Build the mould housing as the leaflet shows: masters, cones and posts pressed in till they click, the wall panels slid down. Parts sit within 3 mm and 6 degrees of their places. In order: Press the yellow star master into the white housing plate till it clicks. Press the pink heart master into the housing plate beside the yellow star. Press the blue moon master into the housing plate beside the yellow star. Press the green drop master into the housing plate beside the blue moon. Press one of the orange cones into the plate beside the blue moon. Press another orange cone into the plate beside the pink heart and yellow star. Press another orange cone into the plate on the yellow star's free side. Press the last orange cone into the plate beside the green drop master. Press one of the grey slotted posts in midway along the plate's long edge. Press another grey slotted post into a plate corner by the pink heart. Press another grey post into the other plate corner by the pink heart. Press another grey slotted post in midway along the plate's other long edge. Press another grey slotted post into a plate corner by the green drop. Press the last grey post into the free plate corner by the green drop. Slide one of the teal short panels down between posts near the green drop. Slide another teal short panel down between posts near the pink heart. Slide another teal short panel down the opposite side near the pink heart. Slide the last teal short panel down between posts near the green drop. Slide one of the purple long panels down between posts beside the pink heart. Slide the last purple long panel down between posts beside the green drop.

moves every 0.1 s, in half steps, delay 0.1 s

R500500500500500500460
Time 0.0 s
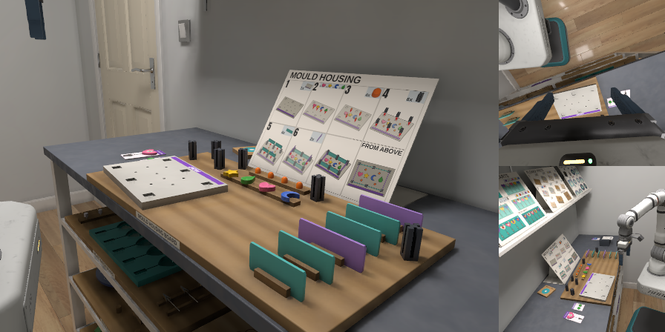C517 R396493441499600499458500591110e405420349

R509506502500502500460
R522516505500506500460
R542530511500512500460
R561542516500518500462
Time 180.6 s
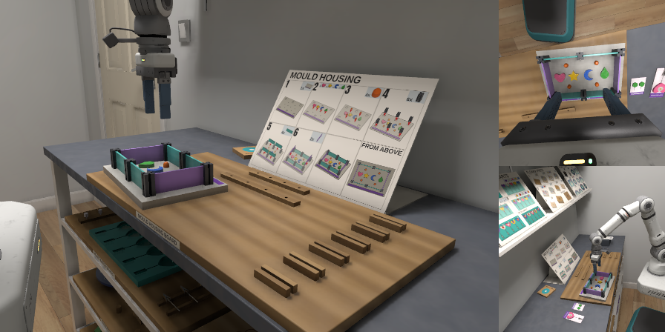C517 R450532452500600499443501582080e420428376

done
